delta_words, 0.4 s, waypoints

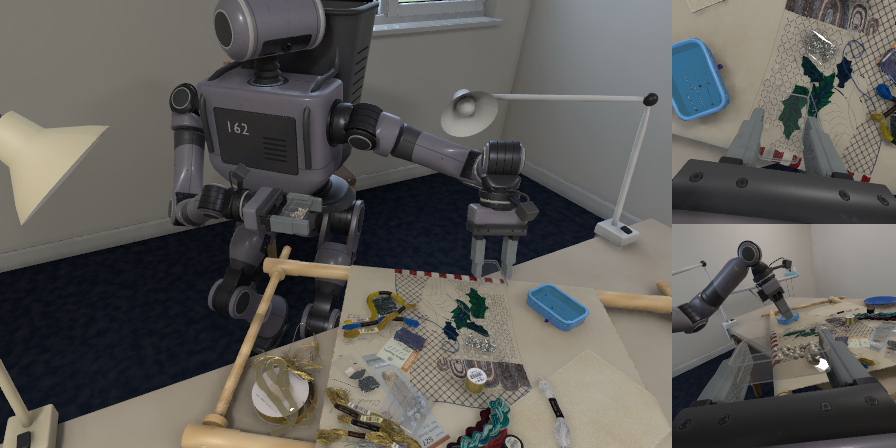R -52 451 709, 96 0 -27, -27 1 -96, 75. L 293 515 617, -1 94 -34, -100 0 2, 45. Camera 628, 0 55 83, 100 0 0

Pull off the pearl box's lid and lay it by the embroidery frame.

R right 0 tipaway 0 close 10 L right 7 down 58 near 1 tipaway 0 close 10
